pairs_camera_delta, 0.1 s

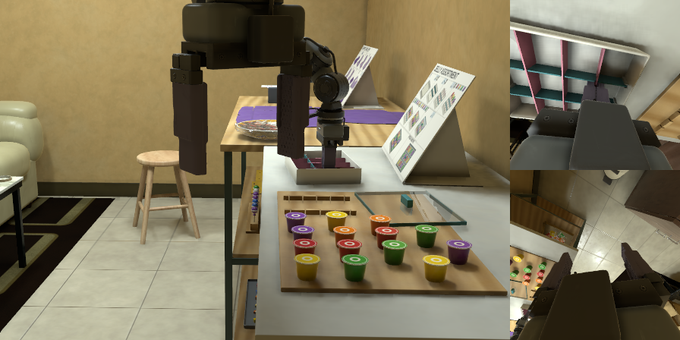R -9 -17 531, -1 97 24, -80 14 -58, 94. L 184 2 1531, -1 97 24, 9 23 -97, 5. Base. Camera 389, 1 -97 -24

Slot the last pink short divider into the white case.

R: position x=+0 y=+0 z=+0 | L: position x=+0 y=+1 z=+0 rotation rx=+0.1 ry=+0.0 rz=-0.1 grip=+9 | base forward=+0 left=+0 turn_left=+0.0
